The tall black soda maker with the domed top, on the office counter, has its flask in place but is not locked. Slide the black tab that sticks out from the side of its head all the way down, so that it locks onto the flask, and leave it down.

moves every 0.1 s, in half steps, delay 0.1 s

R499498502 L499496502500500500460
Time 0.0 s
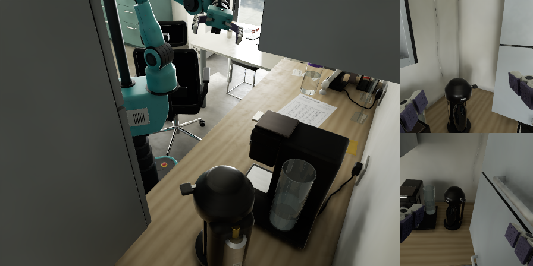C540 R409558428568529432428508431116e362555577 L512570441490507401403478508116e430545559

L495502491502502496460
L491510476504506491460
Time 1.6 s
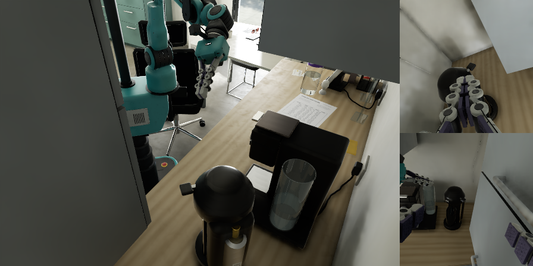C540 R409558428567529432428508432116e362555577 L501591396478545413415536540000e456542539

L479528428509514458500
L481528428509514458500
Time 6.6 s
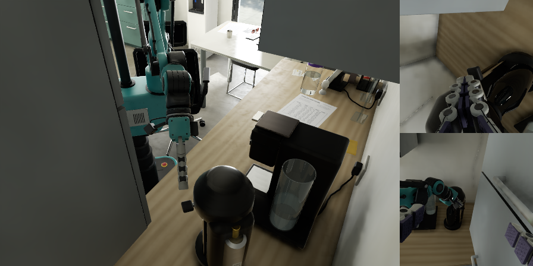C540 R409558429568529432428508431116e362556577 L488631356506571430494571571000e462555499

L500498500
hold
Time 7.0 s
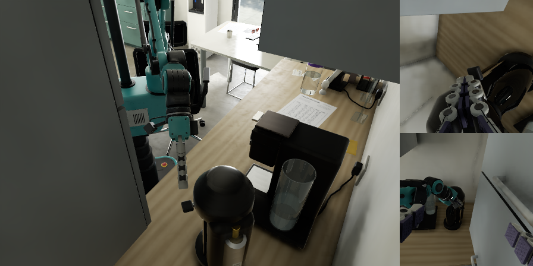C540 R409558428568529432428509431116e362555577 L488631356506571430494570571000e462555500

hold
L499496502
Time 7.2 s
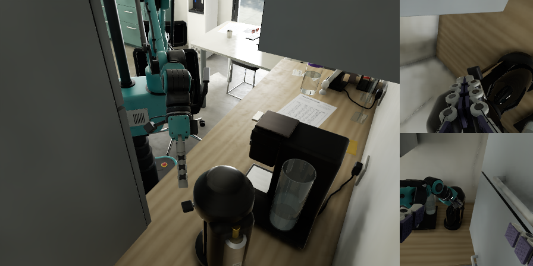C540 R409558428568529432428508431116e362556577 L488631356506571430494571571000e462555500

hold
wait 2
L494480530500500500540
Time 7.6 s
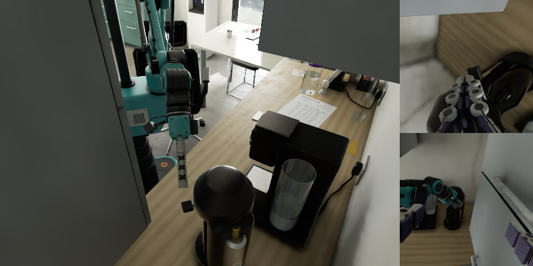C540 R409558428568529432428508431116e362556577 L488631356506571430494571571000e462555500

L488462558500500500540
L482446586500500500540
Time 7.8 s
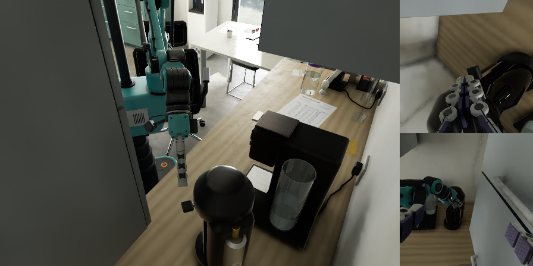C540 R409558428568529432428509431116e362556577 L488629358506571430494570571002e461554501

L481440599500500500540
L482444592500500500540
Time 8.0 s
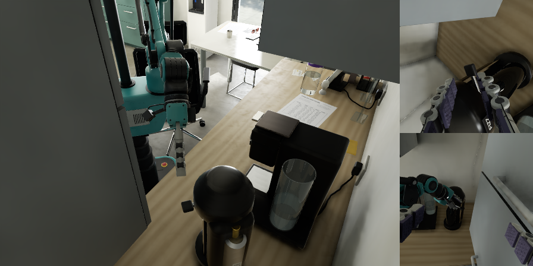C540 R409558428568529432428509431116e362556577 L487625366506571430494571571047e460550508

L485456574500500500540
L491472546500500500540
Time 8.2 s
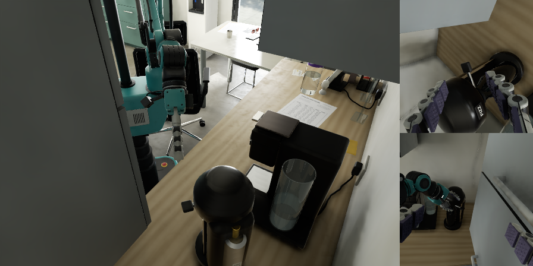C540 R409558429568529432428508431116e362556577 L485620374506571430494571571072e458547516

L495486522500500500531
hold
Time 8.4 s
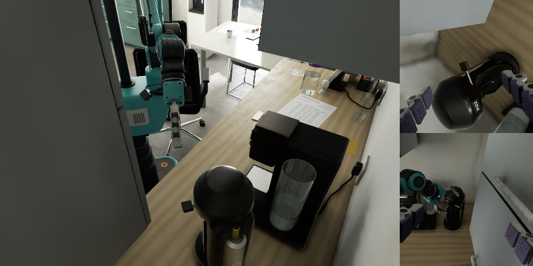C540 R409558429568529432428508431116e362555577 L484618377506571430494571571104e457545521

hold
hold
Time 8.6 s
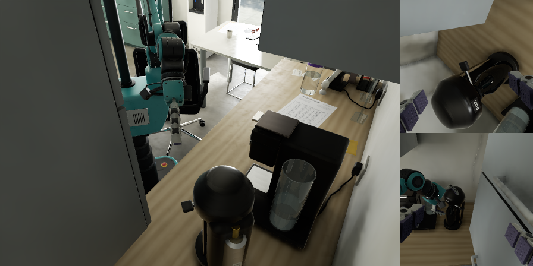C540 R409558428568529432428509431116e362555577 L484618377506571430494571571116e457545522

hold
hold
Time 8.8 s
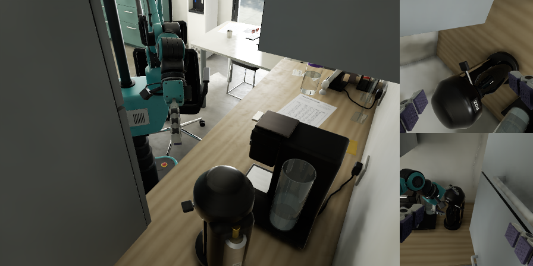C540 R409558428568529432428508431116e362555577 L484618377506571430494571571116e457545522

hold
hold
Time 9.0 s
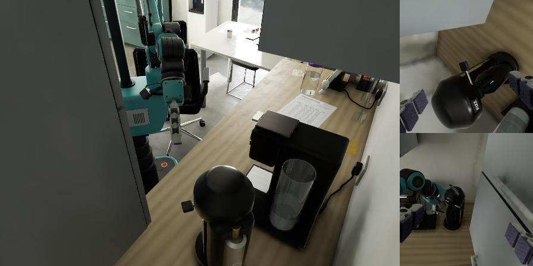C540 R409558428568529432428508431116e362555577 L484618378506571430494571571116e457545522

hold
hold
